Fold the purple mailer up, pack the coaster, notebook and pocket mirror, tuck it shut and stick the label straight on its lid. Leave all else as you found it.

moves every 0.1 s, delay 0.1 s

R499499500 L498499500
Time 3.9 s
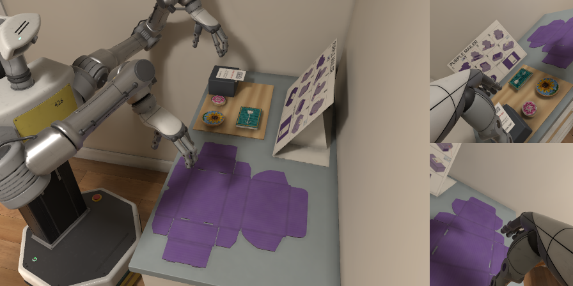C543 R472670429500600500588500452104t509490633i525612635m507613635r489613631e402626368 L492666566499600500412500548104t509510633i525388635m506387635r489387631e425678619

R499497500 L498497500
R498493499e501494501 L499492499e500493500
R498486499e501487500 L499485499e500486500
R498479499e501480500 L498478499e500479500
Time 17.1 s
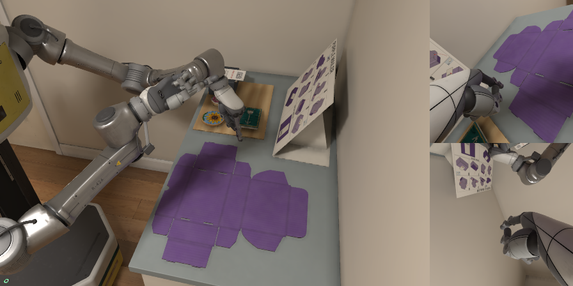C543 R496619423588457478530511595000t527586602i531618631m506544570r490541564e390662351 L510700490493600505421491561000t527416602i531386634m506456570r490459564e425684541

R526568404548532536500e496526513
R515570419544529535500e500523517
R504574434543526535500e501520517
R494574447542523533500e503515516
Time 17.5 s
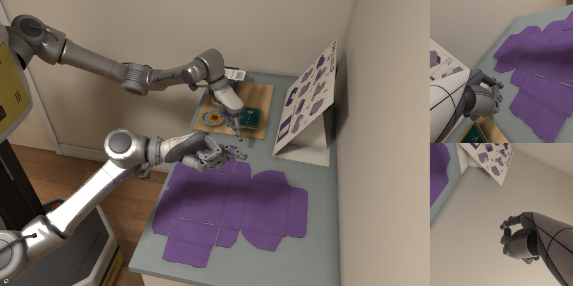C543 R505651384572530437569480570000t527586602i531618631m506544570r490541564e386674354 L510700490493600505421491561000t527416602i531386634m506456570r490459564e425684541

R486570460540520532500e502512513
R480564473538518530500e502510512
R477556485534515527500
R476547494530512524500
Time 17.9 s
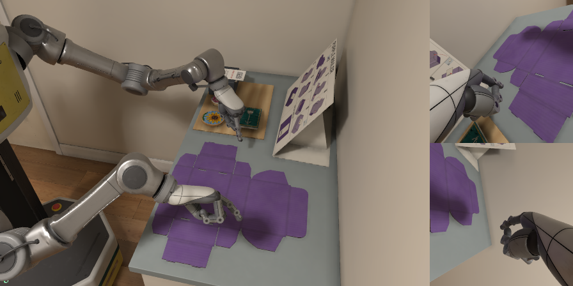C543 R498681369531584456592486537000t527586602i531618631m506544570r490541564e386680358 L510700490493600505421491561000t527416602i531386634m506456570r490459564e425684541

R477537500526509521500
R479528503522507518500
R481521504518506515500
R485514505514504511500
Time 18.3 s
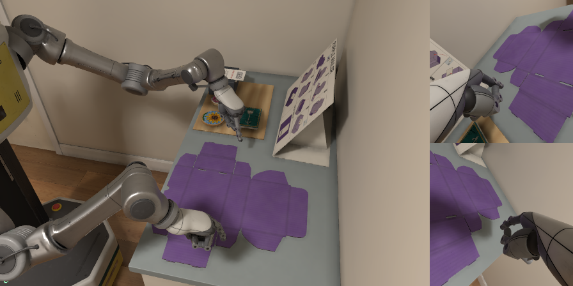C543 R488697370501599486597502524000t527586602i531618631m506544570r490541564e385683361 L510700490493600505421491561000t527416602i531386634m506456570r490459564e425684541

R490509504510502508500
R494504502505501504500
hold
hold
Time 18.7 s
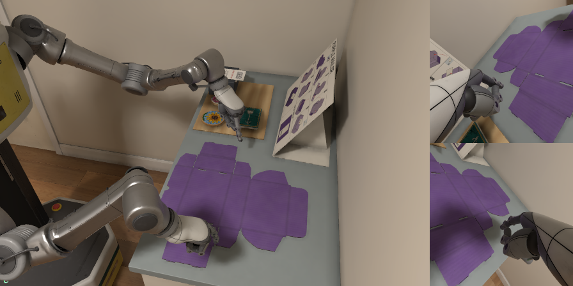C543 R484701372492600498597508521000t527586602i531618631m506544570r490541564e385684362 L510700490493600505421491561000t527416602i531386634m506456570r490459564e425684541

R499499500
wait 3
R498498500
hold
R498498501
hold
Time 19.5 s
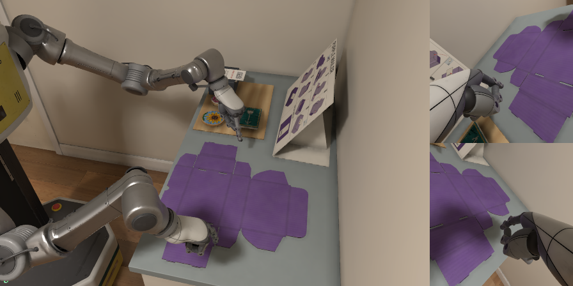C543 R484701372492600498597508521000t527586602i531618631m506544570r490541564e385684361 L510700490493600505421491561000t527416602i531386634m506456570r490459564e425684541

hold
R499504500 L499505500
R499511500 L498511500
R498521500 L498521500
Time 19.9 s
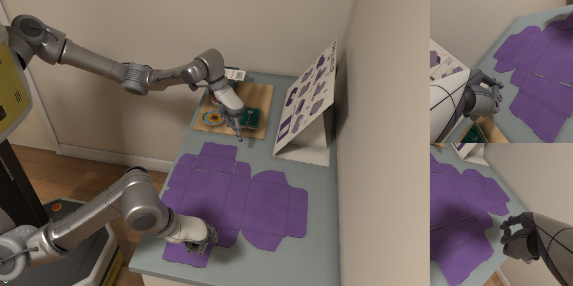C543 R484701372492600498597508521000t527586602i531618631m506544570r490541564e384684362 L510701490493600505421491561000t527416602i531386634m506456570r490459564e425684541

R498527500 L499527500
R498529500 L498529500
R498526500500500500500 L498526500
R497519501 L498519500
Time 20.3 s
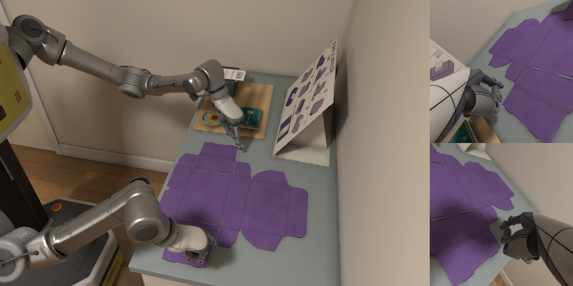C543 R484711372492600498597509521000t527586602i531618631m506544570r490541564e382688363 L510711490492600506421491561000t527416602i531386634m506456570r490459564e422688541

R498513501 L498513500
R499508501 L498508500
R499506500 L498507500
R498504500 Li500496497
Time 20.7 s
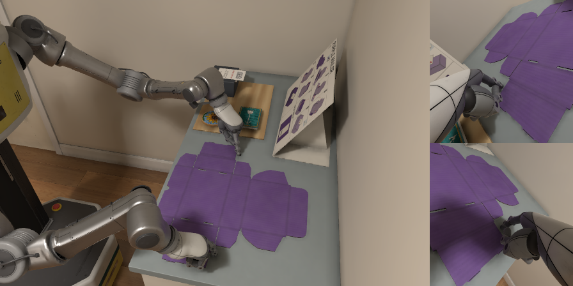C543 R483718372492600498597509521000t527586602i531619631m506544570r490541564e380691364 L510717489493600505421491561000t527416602i531386634m506456570r490459564e420691541

Li500495497
L500504500i501495496
hold
L498503501t500500501i501496496
